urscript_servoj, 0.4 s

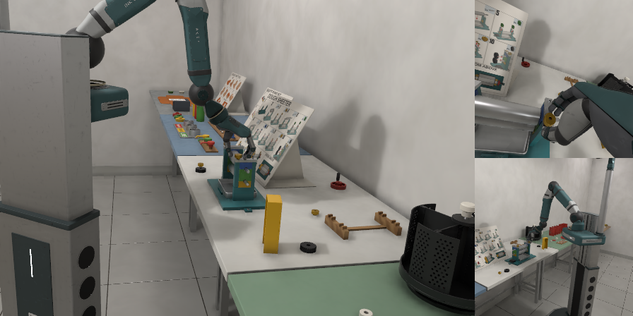R joints 55 41 132 -32 26, 353 -363 1023, 27 7 -96, 26 -97 0, 32, tips 12 23 124, 21 70 125, 4 70 125. Torso joints 849. Base. Camera -943 -892 1389, 89 37 -26, 39 -92 6
servoj([0.9530, 0.7110, 2.2976, -0.5648, 0.4527])
rq_move(170)
set_thumb([0.012, 0.023, 0.124])
set_index([0.021, 0.070, 0.125])
set_middle([0.004, 0.070, 0.125])
set_torso([0.849])
set_base([0.000, 0.000, 0.0000])

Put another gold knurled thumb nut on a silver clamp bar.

servoj([0.9617, 0.5686, 2.2897, -0.4121, 0.4249])
rq_move(157)
set_thumb([0.015, 0.021, 0.124])
set_index([0.021, 0.072, 0.125])
set_middle([0.004, 0.073, 0.125])
set_base([0.000, 0.000, 0.0005])
